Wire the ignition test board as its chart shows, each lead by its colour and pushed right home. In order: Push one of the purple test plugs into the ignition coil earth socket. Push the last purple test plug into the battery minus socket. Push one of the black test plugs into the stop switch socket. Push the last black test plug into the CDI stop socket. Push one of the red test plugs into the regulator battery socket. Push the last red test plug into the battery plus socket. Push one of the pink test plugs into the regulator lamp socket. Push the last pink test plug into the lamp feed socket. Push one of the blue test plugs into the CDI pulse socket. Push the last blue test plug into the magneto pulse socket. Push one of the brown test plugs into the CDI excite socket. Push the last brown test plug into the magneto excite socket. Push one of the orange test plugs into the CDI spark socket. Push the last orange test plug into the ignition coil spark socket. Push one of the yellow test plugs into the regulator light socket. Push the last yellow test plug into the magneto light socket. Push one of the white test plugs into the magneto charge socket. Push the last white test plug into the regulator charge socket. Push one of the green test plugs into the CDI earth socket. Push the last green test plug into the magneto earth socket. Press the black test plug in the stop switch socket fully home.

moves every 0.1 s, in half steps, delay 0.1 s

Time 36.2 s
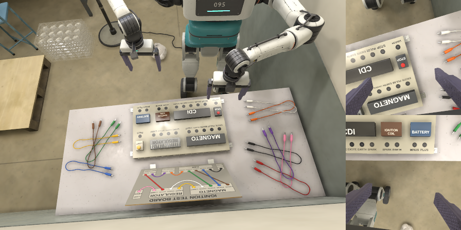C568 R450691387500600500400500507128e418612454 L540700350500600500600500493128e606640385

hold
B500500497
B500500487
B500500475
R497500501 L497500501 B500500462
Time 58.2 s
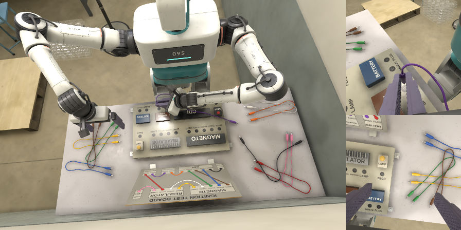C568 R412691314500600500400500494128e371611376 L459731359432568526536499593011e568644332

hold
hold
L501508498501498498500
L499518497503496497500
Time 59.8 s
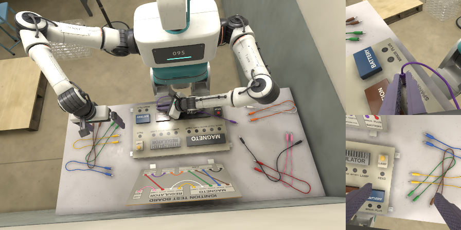C568 R412691314500600500400500494128e371611376 L459741358431568525533500594011e562648330

L507536498
L507532498
L504520499501500492500
L503510499502500494500
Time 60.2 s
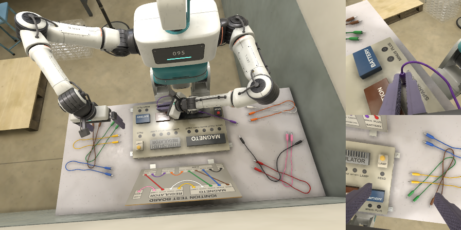C568 R412691314500600500400500494128e371611376 L459742358431568525533499594011e562648330

L503508499
hold
hold
hold
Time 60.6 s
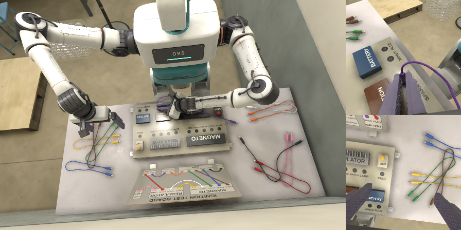C568 R412691314500600500400500494128e371612376 L459742358432569525533499594011e563649330

L503508499501500496511
hold
hold
hold
L501498498
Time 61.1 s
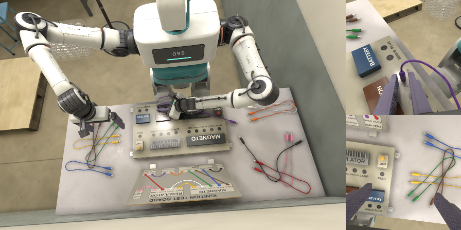C568 R412691314500600500400500494128e371611376 L459742358433569526533498594021e563650330

L510486495
L519466491
L532440491499500497500
L543424489497500491500
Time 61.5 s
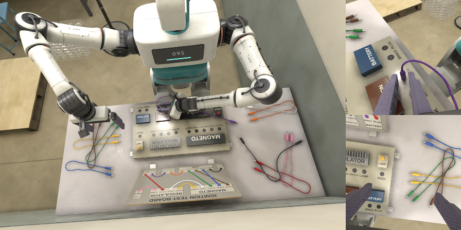C568 R412691314500600500400500494128e371611376 L461739357433570525533497594022e567648331

L570434484495500477500
L598456483492498466500
L615482480490498459500
L627502477489498455500e520426544
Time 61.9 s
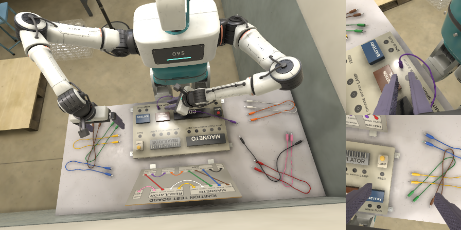C568 R412691314500600500400500494128e371611376 L476725354444580521532497595022e578633338

L632510475490498453500e510432543
L632510473488496450500
L634508475487496450500
L634506473486498452500
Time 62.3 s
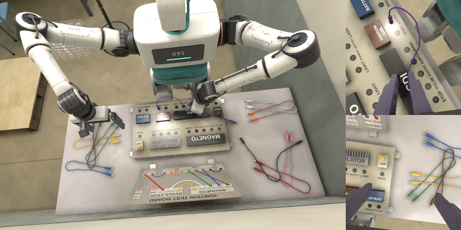C568 R412691314500600500400500494128e371612376 L504726348474596513528495596022e582618348

L634506473486498452500
L635504471486496452500e474456523
L634502473484496451500e476466516
L630502474483496453500e500498500
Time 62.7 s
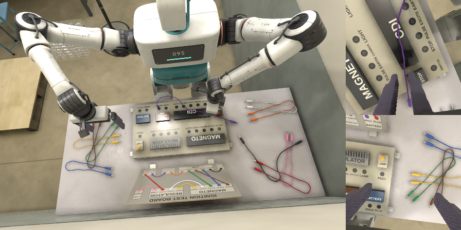C568 R412691314500600500400500494128e371612376 L532727343508600502524496597022e580608354

L612510477485498460500e517528485
L588522482489498469500e521544473
L554544488494498479500e517562459
L525560495497500489500e519584452
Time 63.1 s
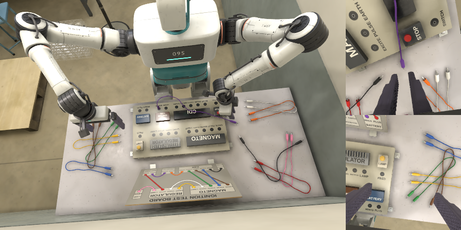C568 R412691314500600500400500494128e371611376 L556729338536593492521500598022e583612353

L507560498e537600461
L503546499e548602480
L502526501e533566494
hold
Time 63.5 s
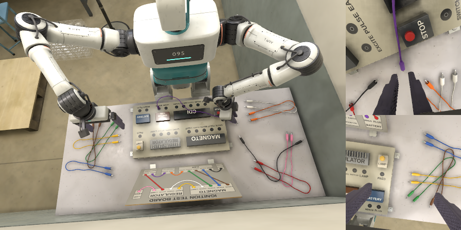C568 R412691314500600500400500494128e371612376 L559740337540591492521500598022e591632345

hold
hold
L500516500e509530497
L498532499e519556493
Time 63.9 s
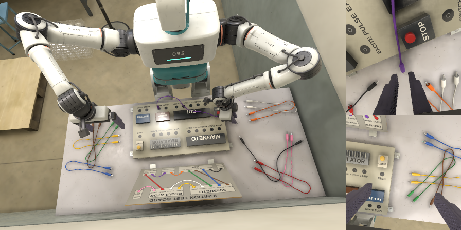C568 R412691314500600500400500494128e371612376 L559741337540591491521500598022e592635345

L498534499e516560495
L500528500498500499479e511546497
L500516500
hold
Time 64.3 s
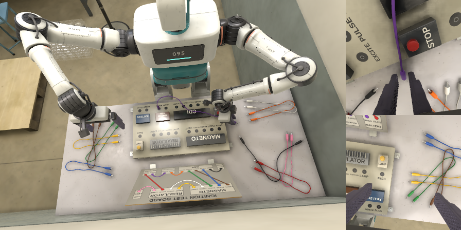C568 R412691314500600500400500494128e371612376 L559748337541591491521500598022e595646344

hold
hold
hold
L500498500
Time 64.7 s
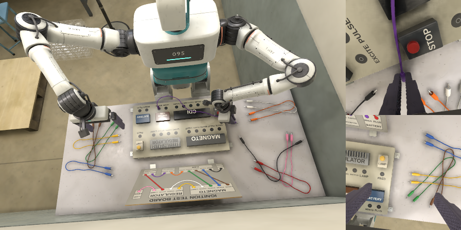C568 R412691314500600500400500494128e371612376 L559749337540591491521500598009e595647344

L500484500e514502509
L496464501501500503500e524506518
L471448506502500507500e520510515
L443438509505500512500e500498500
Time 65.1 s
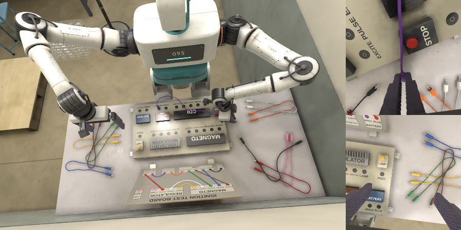C568 R412691314500600500400500494128e371611376 L558743337539592491521500598009e598647346

L418438514508502515500e478482485
L400442517509502519500e467476477
L389454519511502526500e461482477
L381466519511504531500e463478478
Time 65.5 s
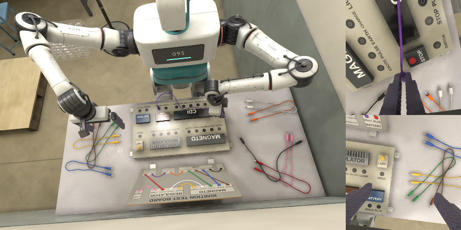C568 R412691314500600500400500494128e371612376 L539730340526596495523498597009e595645344

L376480522512504535500e459492479
L371490522513504538500
L372494520513504538500
L372494520511504539500
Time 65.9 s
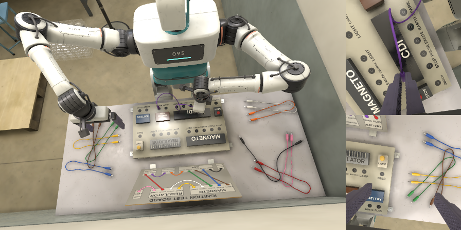C568 R412691314500600500400500494128e371612376 L512726345502600504527495596009e586643339

L369494522511504539500
L369494522511504539500e460534479
L372492520511504539500
L372490520510502541500
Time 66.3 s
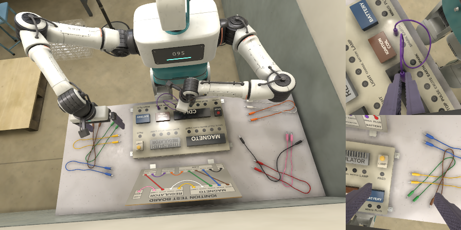C568 R412691314500600500400500494128e371611376 L484724350475596513531495595009e577650333

L372490520510502541500
L373490518508502540500
L377490518509502538500
L390494518508502536500
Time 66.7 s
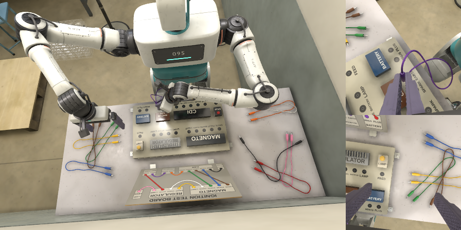C568 R412691314500600500400500494128e371611376 L457722354449584521534497594009e567661330

L419516512504502527500
L450540505503500518500
L479548502
L495542503
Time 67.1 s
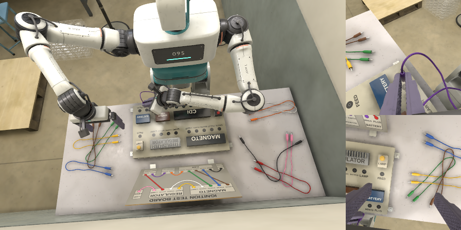C568 R412691314500600500400500494128e371611376 L442726357436573525536500593009e559673330

L500526500
hold
hold
L500500500
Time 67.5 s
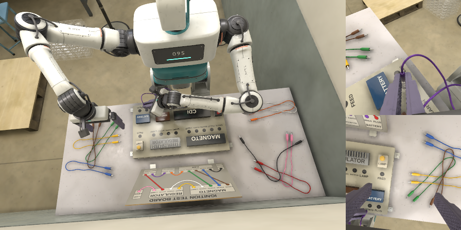C568 R412691314500600500400500494128e371611376 L442731357436573524535500594009e559677331

L500502500
L499512497
L499524496
L499526497
L501522498
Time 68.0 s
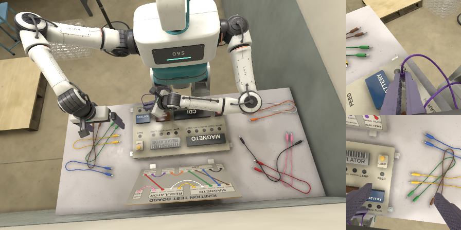C568 R412691314500600500400500494128e371612376 L442734356436573524535500594009e559679332

L500518500
L500514500
L500512500
L500514500
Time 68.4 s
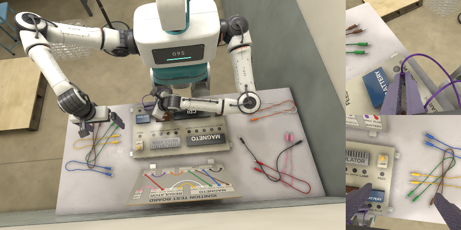C568 R412691314500600500400500494128e371611376 L442738356436573524535500594009e559681332

L503520499499500497500
L505532497497500495500
L508544496498498493500
L509548497497498491500
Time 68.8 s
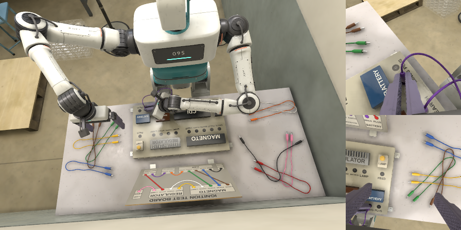C568 R412691314500600500400500494128e371611376 L441740357435572524536501593009e559683333

L510550495
L508544496
hold
L505536497
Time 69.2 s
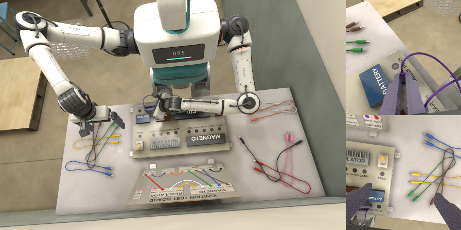C568 R412691314500600500400500494128e371611376 L441742357435572524535501594010e560684334

L503526497499500491500
L503516499500500494500
L503514499
L503512499
hold
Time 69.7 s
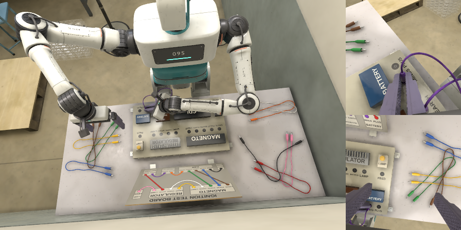C568 R412691314500600500400500494128e371612376 L441742357435572524535500594010e559684333

hold
L503512499499500497512
hold
hold
hold
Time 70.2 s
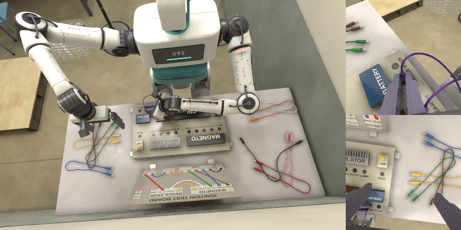C568 R412691314500600500400500494128e371611376 L442742357435572524535501594010e559684333

hold
L499504497
L504496495e501488496
L513480492
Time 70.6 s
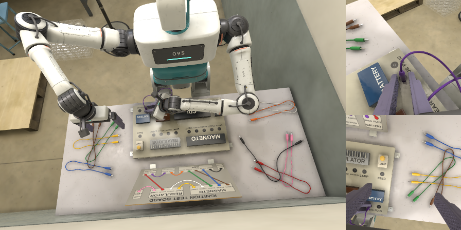C568 R412691314500600500400500494128e371611376 L442743357436573524535500594022e559684333

L527454488496504501500
L541428484491514503500
L557424480481530507500
L570436476472544510500
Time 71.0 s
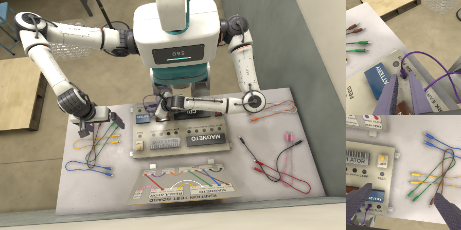C568 R412691314500600500400500494128e371611376 L447733354437574524540504592022e565678332

L577458474469554513500
L577482474466558514500
L577498474465560516500
L580502473465560518500
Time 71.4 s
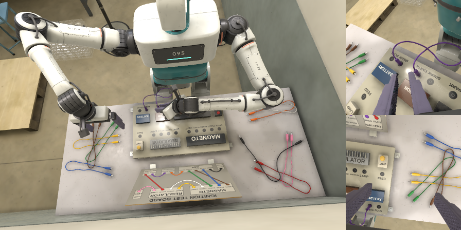C568 R412691314500600500400500494128e371611376 L463724349440574530568528567022e579673335

L580502473466560521500
L578502472466560521500
L578502472468560521500
L578502472468558521500
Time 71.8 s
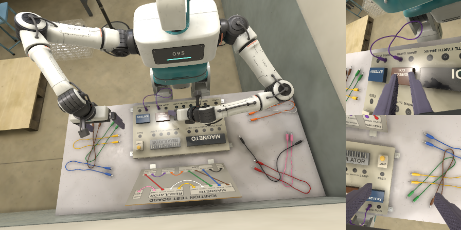C568 R412691314500600500400500494128e371611376 L481724343443574537582552522022e590677342

L577500474467558523500e531500522
L579500475469560526500e526496519
L580502473469560526500
L578504472471558526500
